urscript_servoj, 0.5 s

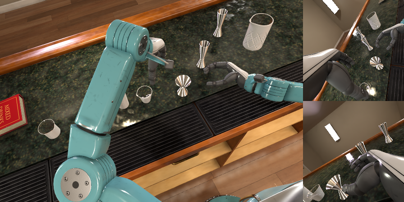R joints 53 38 -60 115 6 -41 133, 557 -25 90, 33 90 -28, 94 -34 0, 49, tips 15 14 124, 21 79 125, 4 79 125. L joints 109 42 -72 87 93 -80 10, 550 179 242, 0 0 -100, -79 62 0, 81, tips 15 1 125, 21 -94 126, 4 -94 125. Torso joints 326. Camera 152 301 702, 54 -12 -83, -36 -93 -10
servoj([0.9233, 0.6599, -1.0523, 2.0068, 0.1098, -0.7230, 2.3245]) # right
rq_move(124) # right
set_thumb([0.015, 0.014, 0.124]) # right
set_index([0.021, 0.079, 0.125]) # right
set_middle([0.004, 0.079, 0.125]) # right
servoj([1.9061, 0.7358, -1.2580, 1.5249, 1.6175, -1.4009, 0.1740]) # left
rq_move(41) # left
set_thumb([0.015, 0.001, 0.125]) # left
set_index([0.021, -0.094, 0.126]) # left
set_middle([0.004, -0.094, 0.125]) # left
set_torso([0.326])

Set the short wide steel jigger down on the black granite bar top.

servoj([0.9303, 0.6741, -1.0486, 2.0181, 0.1273, -0.7222, 2.3203]) # right
rq_move(123) # right
set_thumb([0.015, 0.015, 0.124]) # right
set_index([0.022, 0.079, 0.125]) # right
set_middle([0.004, 0.078, 0.125]) # right
set_thumb([0.016, 0.001, 0.125]) # left
set_index([0.021, -0.095, 0.126]) # left
